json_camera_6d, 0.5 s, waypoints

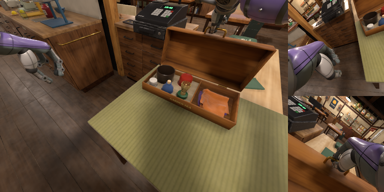R 308 -294 493, 18 43 88, 53 -80 29, 0, tips 16 43 123, 24 53 124, 6 50 124, -10 40 64. L -284 -64 346, 0 67 74, -22 72 -65, 22, tips 15 -28 124, 24 -65 125, 7 -65 125, -10 -41 66. Base. Head 3 48. Camera 437, 0 -67 -74
{"right": {"position": [0.308, -0.294, 0.493], "rotation": [-0.831, -0.414, 0.371, 0.526, -0.801, 0.286], "gripper": 0.000, "thumb": [0.016, 0.043, 0.123], "index": [0.024, 0.053, 0.124], "middle": [0.006, 0.050, 0.124], "ring": [-0.010, 0.040, 0.064]}, "left": {"position": [-0.284, -0.064, 0.346], "rotation": [0.976, 0.162, -0.149, -0.220, 0.723, -0.655], "gripper": 0.022, "thumb": [0.015, -0.028, 0.124], "index": [0.024, -0.065, 0.125], "middle": [0.007, -0.065, 0.125], "ring": [-0.010, -0.041, 0.066]}, "base": [0.000, 0.000, 0.000], "head": [0.047, 0.837]}

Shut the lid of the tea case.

{"right": {"position": [0.253, -0.231, 0.439], "rotation": [-0.831, -0.416, 0.369, 0.517, -0.823, 0.237], "gripper": 0.000, "thumb": [0.017, 0.052, 0.119], "index": [0.023, 0.048, 0.123], "middle": [0.005, 0.046, 0.121], "ring": [-0.010, 0.041, 0.058]}, "left": {"position": [-0.284, -0.063, 0.345], "rotation": [0.976, 0.162, -0.149, -0.220, 0.724, -0.654], "gripper": 0.023, "thumb": [0.015, -0.028, 0.124], "index": [0.024, -0.065, 0.125], "middle": [0.007, -0.065, 0.125], "ring": [-0.010, -0.040, 0.065]}, "base": [0.000, 0.000, 0.000], "head": [0.047, 0.837]}
